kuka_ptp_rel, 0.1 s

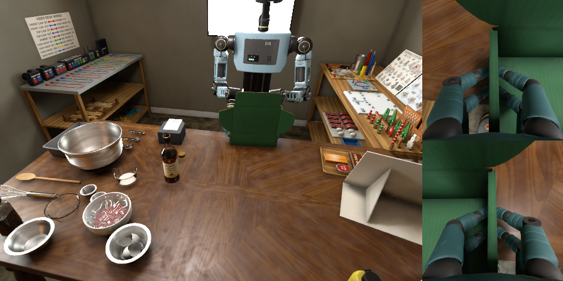R joints 5 3 -22 107 -7 -74 108, 525 -113 920, 62 5 -78, 8 -100 1, 3, tips 19 -10 129, 19 9 129, -19 9 129, -19 -11 127. L joints 8 12 -32 110 -9 -80 129, 504 117 919, 62 4 -79, 7 -100 1, 6, tips 19 11 129, 19 -11 128, -19 -11 128, -19 11 128. Torso joints 793. Base. Camera 1548 -13 1581, -81 -16 -56, -19 98 -1

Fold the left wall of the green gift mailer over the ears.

R: PTP_REL {A1 -0.04, A2 0.18, A3 -0.15, A4 0.52, A5 0.03, A6 -0.38, A7 0.14}
R: GRIP(0.0)
L: PTP_REL {A1 -0.07, A2 0.09, A3 -0.01, A4 0.52, A5 0.02, A6 -0.35, A7 -0.04}
L: GRIP(0.0)
L: SET_middle({middle_x 0.0, middle_y -1.1, middle_z 0.9})
SET_torso({t1 9.0})
